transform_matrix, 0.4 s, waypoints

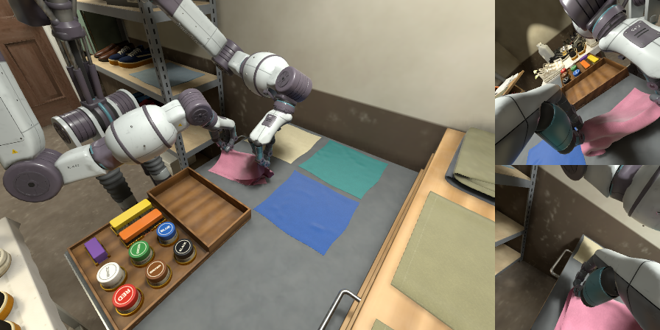R 339 185 68, -2 0 -100, 21 98 -1, 0, tips 23 66 148, 30 81 153, 6 65 152. L 534 139 112, 3 -2 -100, 20 98 -1, 0, tips 21 -41 152, 30 -59 154, 7 -55 152. Base. Camera 804 -412 606, -39 66 -64, 87 50 -2
right matrix: -0.978 0.206 -0.023 0.339 0.206 0.979 -0.002 0.185 0.022 -0.006 -1.000 0.068; gripper: 0.000; thumb: 0.023 0.066 0.148; index: 0.030 0.081 0.153; middle: 0.006 0.065 0.152
left matrix: -0.979 0.203 0.032 0.534 0.203 0.979 -0.016 0.139 -0.035 -0.009 -0.999 0.112; gripper: 0.000; thumb: 0.021 -0.041 0.152; index: 0.030 -0.059 0.154; middle: 0.007 -0.055 0.152
base: 0.000 0.000 0.000

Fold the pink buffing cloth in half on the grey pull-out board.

right matrix: -0.977 0.206 -0.053 0.338 0.206 0.979 0.001 0.187 0.052 -0.010 -0.999 0.116; thumb: 0.023 0.071 0.145; index: 0.030 0.075 0.151; middle: 0.006 0.063 0.151
left matrix: -0.978 0.202 0.058 0.536 0.202 0.979 -0.018 0.142 -0.060 -0.006 -0.998 0.149; thumb: 0.023 -0.057 0.148; index: 0.029 -0.049 0.150; middle: 0.007 -0.055 0.151
